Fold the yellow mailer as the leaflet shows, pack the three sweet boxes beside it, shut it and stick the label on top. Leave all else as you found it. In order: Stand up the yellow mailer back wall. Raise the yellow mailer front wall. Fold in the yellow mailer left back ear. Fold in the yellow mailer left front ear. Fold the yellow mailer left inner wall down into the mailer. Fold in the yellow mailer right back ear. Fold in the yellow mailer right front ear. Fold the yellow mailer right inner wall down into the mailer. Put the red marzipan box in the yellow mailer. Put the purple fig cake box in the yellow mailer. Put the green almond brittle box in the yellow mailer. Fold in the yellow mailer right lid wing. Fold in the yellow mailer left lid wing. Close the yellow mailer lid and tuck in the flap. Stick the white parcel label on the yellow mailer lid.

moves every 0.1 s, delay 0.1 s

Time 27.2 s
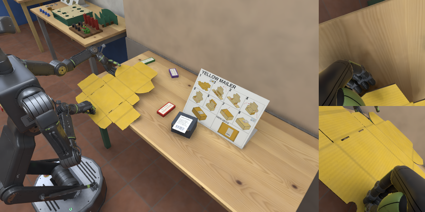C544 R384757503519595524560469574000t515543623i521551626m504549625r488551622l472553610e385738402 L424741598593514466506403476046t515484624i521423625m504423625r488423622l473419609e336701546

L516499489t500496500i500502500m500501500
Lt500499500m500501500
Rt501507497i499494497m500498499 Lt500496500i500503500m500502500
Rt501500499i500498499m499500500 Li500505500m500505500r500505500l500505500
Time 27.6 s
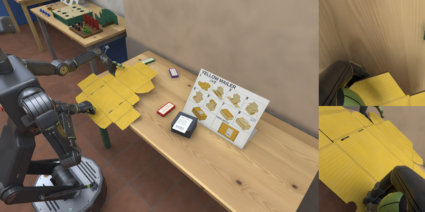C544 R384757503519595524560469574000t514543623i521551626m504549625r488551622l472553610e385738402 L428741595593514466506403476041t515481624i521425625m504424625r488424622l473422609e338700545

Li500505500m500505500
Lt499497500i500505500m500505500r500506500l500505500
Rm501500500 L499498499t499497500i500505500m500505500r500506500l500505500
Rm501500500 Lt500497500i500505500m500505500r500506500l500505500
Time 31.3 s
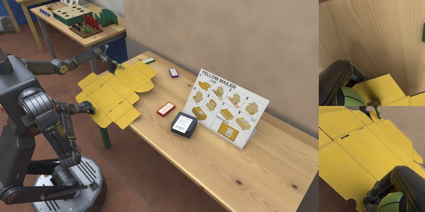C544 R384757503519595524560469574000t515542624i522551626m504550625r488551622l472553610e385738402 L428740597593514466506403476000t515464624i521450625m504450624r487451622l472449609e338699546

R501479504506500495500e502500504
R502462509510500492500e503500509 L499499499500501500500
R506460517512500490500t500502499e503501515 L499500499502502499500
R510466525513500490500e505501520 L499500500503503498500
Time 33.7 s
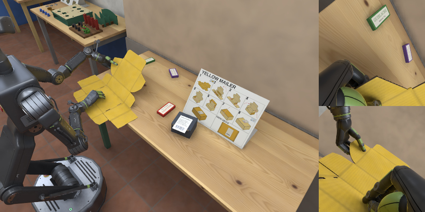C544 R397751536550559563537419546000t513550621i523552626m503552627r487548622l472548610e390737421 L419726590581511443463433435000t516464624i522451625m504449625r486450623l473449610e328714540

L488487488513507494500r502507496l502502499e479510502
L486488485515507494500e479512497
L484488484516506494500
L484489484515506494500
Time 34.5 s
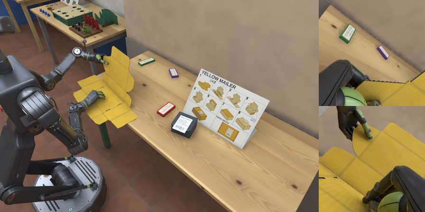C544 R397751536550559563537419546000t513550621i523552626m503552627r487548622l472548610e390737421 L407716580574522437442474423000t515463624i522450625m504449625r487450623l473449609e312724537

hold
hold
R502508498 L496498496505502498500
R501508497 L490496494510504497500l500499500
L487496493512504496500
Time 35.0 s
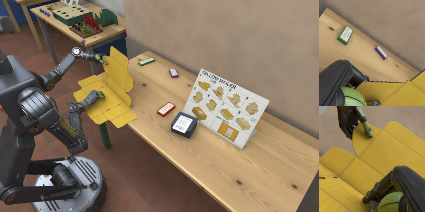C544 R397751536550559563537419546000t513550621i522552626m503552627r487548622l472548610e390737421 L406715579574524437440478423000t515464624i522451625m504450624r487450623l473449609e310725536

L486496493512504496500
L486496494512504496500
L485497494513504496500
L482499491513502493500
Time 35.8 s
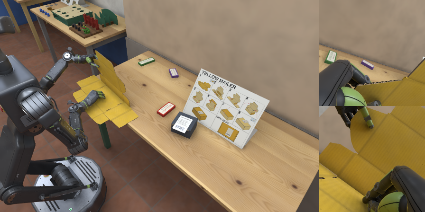C544 R397751536550559563537419546000t514550621i523552626m503552627r487548622l472548610e390737421 L393713570574532442434520427000t515464624i522450625m505450624r487452622l473448609e298732527

L482506490509500489500
L484507491508500490500e489507480
L484507491508499490500e484505484
L484507491508499490500e482504486
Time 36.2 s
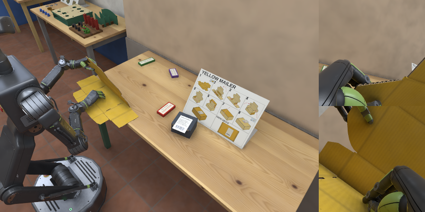C544 R397751536550559563537419546000t514550621i523552626m503552627r487548622l472548610e390737421 L385716564580527446440543432000t515464624i522450625m505450624r487452622l473448609e291737515

L483508491508500489500e484503487
L483511491509501488500e489503485
L481515489510500486500e492503483
L481516489511500485500e494502483
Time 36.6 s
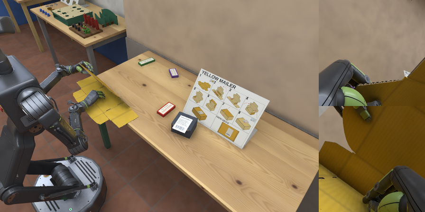C544 R397751536550559563537419546000t514550621i523552626m503552627r487548622l472548610e390737421 L379719559583522449447559439000t515464624i522450625m505450624r487452622l473448609e287738510

L481517490511500486500e496502487
L483517492510499487500e496501492
L485517493508499488500e497500496
L486517494508500488500e502500498
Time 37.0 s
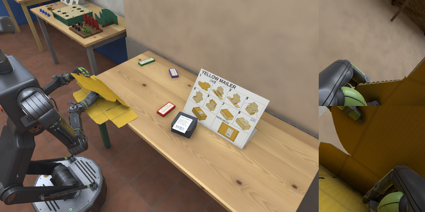C544 R397751536550559563537419546000t514550621i523552626m503552627r487548622l472548610e390737421 L372726553587512452461577450000t515464624i522450625m505450624r487452622l473448609e285739504

R502508497 L488516495508500489500
L492510498505500494500
L496502502501500499500t500490497i499506498r501503498
L505490507495500506500t500497499i499502499m500501499r500501499e488498509
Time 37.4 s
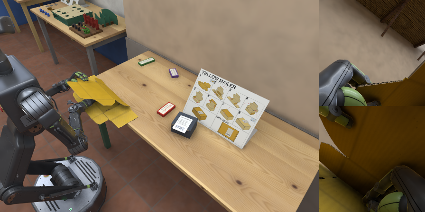C544 R397751536550559563537419546000t514550621i523552626m503552627r487547622l472548610e390737421 L368732550588505453473587459000t515464624i522450625m505450624r487452622l473448609e287739503

L514480512492500511500t500501500i500499500m500499500r500499500l500499500e482496516
L520479516492500511500t500504500i500496500m500497500r500497500l500496500e493496518
L523481519493499509500t500505500i501495500m500495500r500495500l500494500e505497518
L524482519493499509500t500516500i501481500m500481501r499474502l499482501
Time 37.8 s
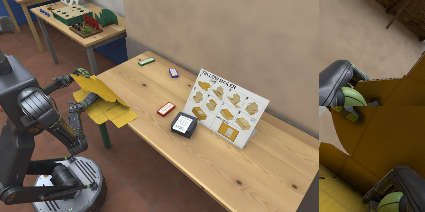C544 R396751536550559563537419546000t514550621i523552626m503552627r487547622l472548610e390737421 L373725555587510452464580452002t515466624i522448626m505449624r487451622l473447609e283738508

L524482517493500509500t500515500i501475498r500478500l499483501
L524485518494500508500t500511500i500475497m500485501
L524490518494500508500i498482496m500491500r501493498l500490500
L524493517493499509500i498494499m500494500
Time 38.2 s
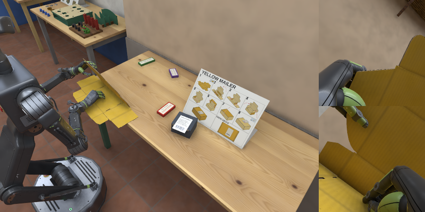C544 R396751536550559563537419546000t514550621i523552626m503552627r487547622l472548610e390737421 L384718563585516451455570444038t515481624i523424624m504431625r487428622l472429610e287735518

L524493517493499509500i498503501
L523496516494500509500i499507503
L521499515494500509500i500507502
L519500514494499508500i500506502
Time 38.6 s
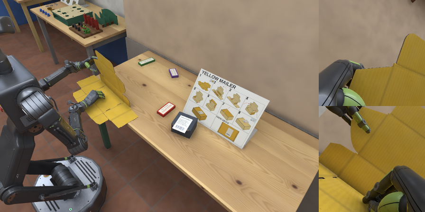C544 R396751536550559563537419546000t514550621i523552626m503552627r487547622l472548610e390737421 L393716571583521448447557438044t515482624i520420624m504425625r488425621l472423610e291731529

L517500515495499508500t500496500i500505501m500504500r500504500l500503499
L504500520497500505500i500505500e502488519
L490499526499500502500t500496500i501505499m500504500r500504500l500504500e498489515
L484500529t500499500i501502499m500499500
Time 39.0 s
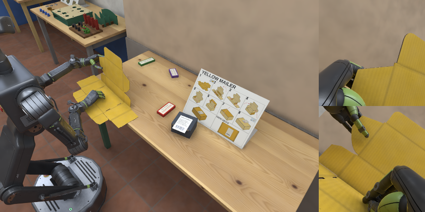C544 R397751536550559563537419546000t514550621i523552626m503552627r487547622l472548610e390738421 L399717579581526447442547434037t515479624i520427626m504428625r488427621l472425609e294726538

L483499529t500495499i500503499m499500500
L483499528t500490498i500505499m500502499
L485499527t501487497i500507499m500504499r500504500l500504500
L491499516i500506499r500500501l500501500
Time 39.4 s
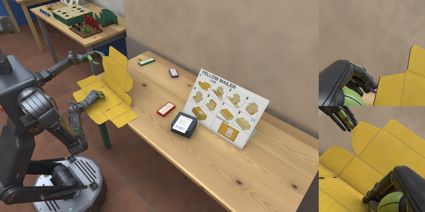C544 R397751536550559563537419546000t514550621i523552626m503552627r487547622l472548610e390737421 L391717592581526447442546433029t516474623i521431624m504429625r488429621l472427609e294722543

Lt500494499m500503500
Lt499510503i500495502m500499501l500498500
hold
hold
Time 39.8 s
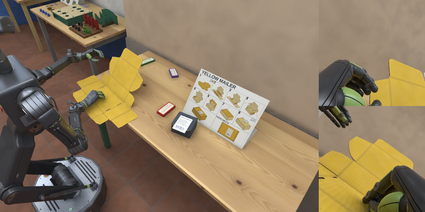C544 R397751536550559563537419546000t514550621i523552626m503552627r487547622l472548610e390737421 L389716596581526447442547433017t516466622i521436624m504432624r488429622l472428609e295720545

Li500498500
L502500499
hold
L502500500
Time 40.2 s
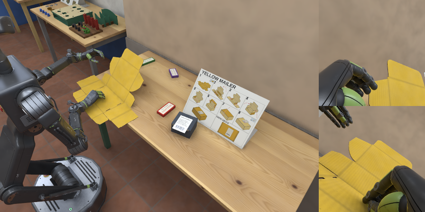C544 R397751536550559563537419546000t514550621i523552626m503552627r487547622l472548610e390737421 L389717596581526447442546433030t515476624i521430625m504430625r488429622l472428609e295720545

hold
L501499499
hold
R502502497 L501500494503502502500t500494500i500505500m500504500r500506500l500505500
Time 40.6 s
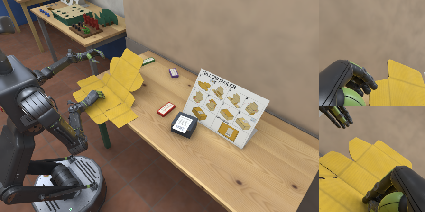C544 R397751536550559563537419546000t514550621i523552626m503552627r487547622l472548610e390737421 L389717596581526447442546433031t515476624i521430625m504430625r488429622l472428609e295720545

R502493497 L502501487508506505500
R499480491t502495502i498495498m501498498r500502500l500503500 L502501481512508506500i500505500m500504500r500506499l500505500
R492464482t502485503i500511502m500512501r499512501l498513502 L502500478514509507500t500495500i500505500m500504500r500506499l500506500
R483463472502501499500t502472503i501524501m499525500r499528501l498526501e497501481 L501499477514509507500t500496500i500505500m500504500r500506500l500506500
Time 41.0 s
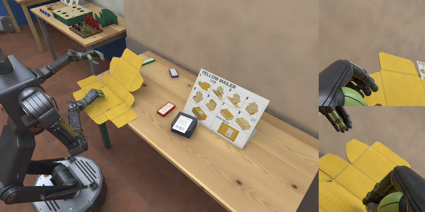C544 R396745534550560562538420547000t513545622i522550626m504550626r488548622l472550610e390737420 L390718590574538444433550445020t515470625i521435625m504434625r488436622l472433610e294719547

R477473463505501496500t502470502i502528500m500526501r499529500l500527500e495501475 L501499478514509506500t500496500i500505500m500504500l500506500
R474486457506502495500t500479500i499521498m501515498r501520499e492501469 L502501479513509507500t500495500i500505500m500504500r500505500l500506500
R473496454507502494500i498511498m501510498r501511499l501510499e490500467 L503501479513509507500t500495500i500505500m500504500r500506500l500506500
R471502452508502494500l502506499e491498467 L503500479513509507500t500495500i500505500m500504500l500506500
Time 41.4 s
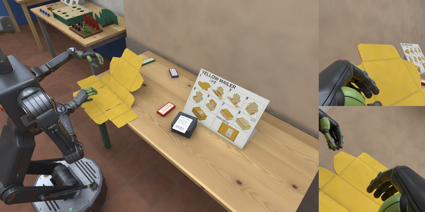C544 R385735515555551566533414539048t515514625i521578626m504576625r487578622l471579610e386738405 L390719580559559445420551469008t515464625i521442626m504440625r488443622l472442610e292716550

R471505452507502494500m500504500 L503501478513510507500t500495500i500506500m500505500r500505500l501505500
R475512458507502494500i500501500l501502499 L502500479514509507500t500495500i500506500m500505500r500504500
R481524467507502494500 L502501479514509507500t499495500m500505500
R489533480509502493500 L503501479513509506500m500505500
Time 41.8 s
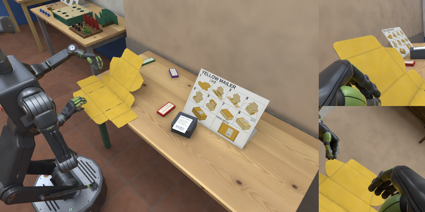C544 R375739499561541568527409530052t515513625i521580625m504581625r488581622l473583609e384737395 L391720572545574450412546489000t515460625i521447626m504445625r488448622l473446610e291713552

R499538494511501491500 L503501478513509506500t500496499i500504499m500500499e501491508
R504530501509500492500 L503502478513509507500t501492497i499505498m500501499
R504514501504500496500 L503501479513509507500t501493498
L504502478513509507500t501494498i499504498
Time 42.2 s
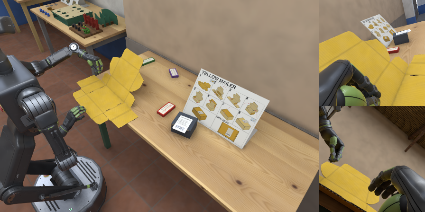C544 R374752497565524572516403517053t515513625i521580625m504580625r488581622l472583609e382738399 L392722562529588462407536513000t514457624i521448626m504448624r488449622l473447610e293709556

L504504478513509507500
R500499499 L504506479513509507500
L505509481513509507500
L506511483514510507500t501496498i500504499
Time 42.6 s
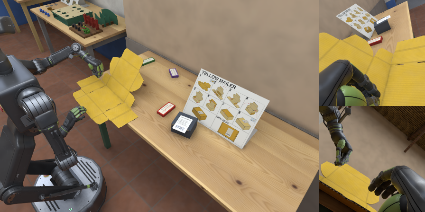C544 R375752497566524572516403518053t515513625i521580625m504580625r488581622l472583609e382738399 L393725555516595475407523529000t515457624i521448626m504448624r488449622l473447610e296707557

L506512485514510506500
L506515487513509506500
L506516489513509507500
L507517491510507505500
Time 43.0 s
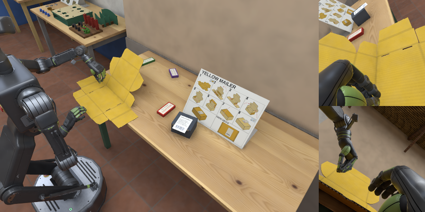C544 R375752497566524572516403518053t515513625i521580625m504580625r488581622l472583609e382738399 L395732549504600493411506546000t515457624i521448626m504448624r488449622l473447610e303705558

L506518492505503502500
L505518493
L504517494
L503519495i500503499
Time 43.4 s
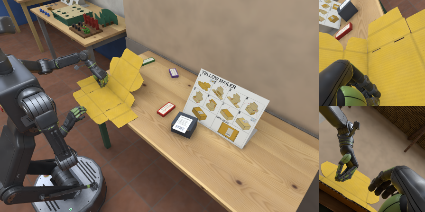C544 R375752497566524572516403518053t515513625i521580625m504580625r488581622l472583609e382738399 L398740547500600500414500550000t515457624i521448626m504448624r488449622l473447610e307706556

L502519496
L502519497
L501519499
L501518500
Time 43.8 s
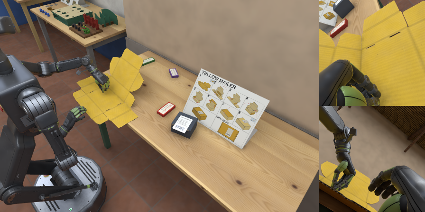C544 R375752497566524572516403518053t515513625i521580625m504580625r488581622l472583609e382738399 L398749545500600500414500550000t515457624i522448626m504448624r488449622l473447610e307710553

L500516499
L500512499
Lt501493498i499503499
Lt501487496i499506498m500502500
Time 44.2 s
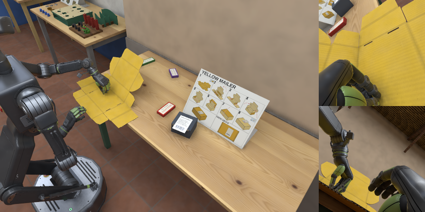C544 R374752496566524572516403518053t515513625i521580625m504580625r488581622l472583609e382738399 L399752545501600500413501550000t514458624i522450625m504448624r488449622l473447610e307711552

Lt502484495i499507497m500502499
L499511500i499508497
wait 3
Lt502487495i499507497
R503500501
hold
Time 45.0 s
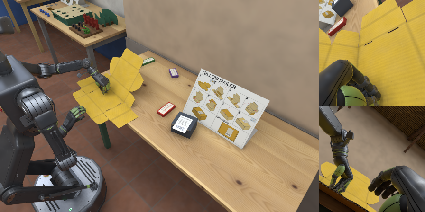C544 R374752496566524572516403518053t515513625i521580625m504580625r488581622l472583609e382738399 L399752545501600500413501550000t514457624i521449626m504448624r488449622l473447610e307711552

Lt503485494i499508496
R502501501
hold
hold
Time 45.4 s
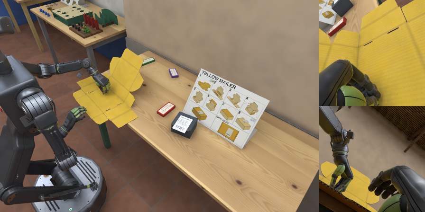C544 R375752497566524572516403518053t515513625i521580625m504580625r488581622l472583609e382738399 L399752545501600500413501550000t514456624i521449625m504448624r488449622l473447610e307711552

L498510500
R501499501 L497509500
R507495506498500501500 Lt503486495i499508497
R514489512497500503500
R517486515496500504500
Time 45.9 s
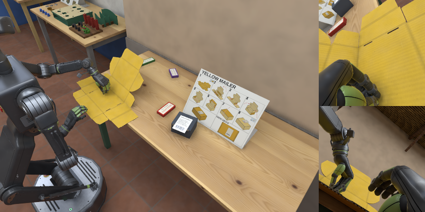C544 R378750499565527571518404520053t515513625i521580625m504580625r488581622l472583609e384738399 L399752545501600500413501550000t514455624i521449625m504448624r488449622l473447610e307712552

R517486515496500504500
R513486511495500505500
R508486506493500506500
R504486503492500507500t501502500 L497509500
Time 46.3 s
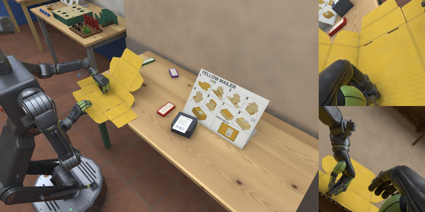C544 R383745504563536569525407526054t515511625i521580625m504580625r488581622l472583609e386737399 L399752545501600500413501550000t514455624i521449625m504448624r488449622l473447610e306712552

R504485504492500507500
R506485505491500508500t500505500 Li499509497
R508484507491500509500t500507499e500500502
R509483508490500509500t500509499e500501506
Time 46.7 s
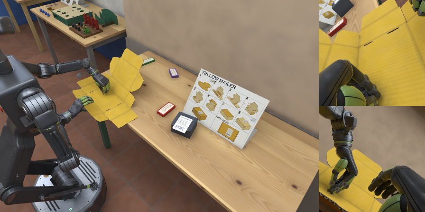C544 R385740505557552563535415539057t515508625i521580625m504580625r488581622l472583609e386737397 L399752545501600500413501550000t513455624i521449625m504448624r488449622l473447610e306712552

R509483509490500509500t500510499
R511485510490500509500t500511500
R513487511490500509500t500512500
R513488512490500509500
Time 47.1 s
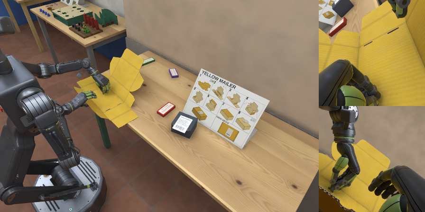C544 R389735509549569554546427551056t515509624i521580625m504580625r488581622l472583609e385738401 L399752545501600500413501550000t513455624i521449626m504448624r488449622l473447610e306712552

R513489512490500509500t500512499
R514492512490500509500t500512499
R515495513491501508500t500512499
R516496514491501508500
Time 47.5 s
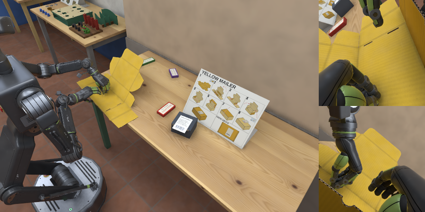C544 R394732514538582542555443561053t515512624i521580625m504580625r488581622l472583609e385739410 L399752545501600500413501550000t513455624i521449626m504448624r488449622l473447610e306712552

R516497514490500508500e509497529
R521501517490500509500t500510499e516494532
R527506522489500510500e528489534
R528512522489500510500e536484530
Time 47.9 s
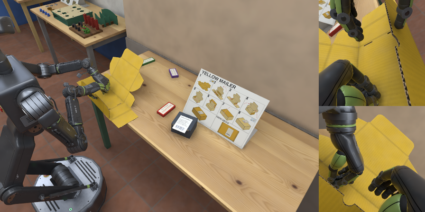C544 R402732520527592530562460568051t515515624i521580625m504580625r488581622l472583609e389737423 L399752545502600500413501550000t513455624i521449626m504448624r488449622l473447610e306712552

R526517520489501510500t500508499e531483524
R518515512492501507500t500506499e517490514
R507506504t500505499e505497504
R494498492499501500500t500506499e499501499
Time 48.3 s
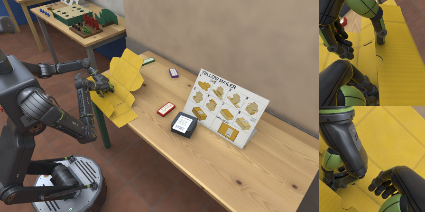C544 R409736527515597517565477572051t515515624i521580625m504580625r488581622l472583609e400732434 L399752546502600500413501550000t513455624i521449626m504448624r488449622l473447610e306711552

R483490483498501501500t500503500i500503500m500503500r500503500l500503500
R482493477497500502500t500500501
R488502475497500502500t500498501i500502500m500502500r500502500l500501500
R496508483495501504500t500493501i500504500m500504500r500504500l501500501
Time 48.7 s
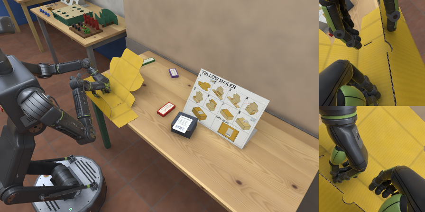C544 R403733520513598515566481573051t515517624i521583625m504583625r487583622l472586609e399732433 L399752546502600500413501550000t513455624i521449626m504448624r488449622l473447610e306712552

R501509494492501507500i500501500m500501500r500501500l500501500
R503509501491500508500t499489500i500505500m500505500r500505500l500505500
R502510501491500507500t499493499i500502500m500502500r500502500l500503499
R501510500492500507500t500490499i500507500m500507500r500506500l501503499e503496508
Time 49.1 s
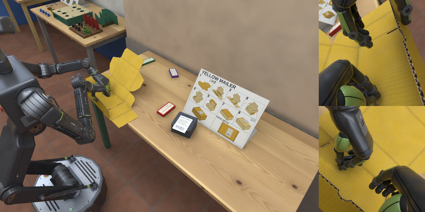C544 R402738517502600502567497574067t515505625i521587626m504587625r487588622l472589609e398733435 L399752546501600500413501550000t513455624i521449626m504448624r488449622l473447610e306712552

R501510499493501507500t500493499i500505500m500505500l500503499e507495506
R500509498493501506500t500491499i500507500m500507500r500507500l500505499e507495505
R499509498493500506500i500504500m500504500e506496504
R498510498t500493500i500505500m500505500r500506500l500506498e506498500
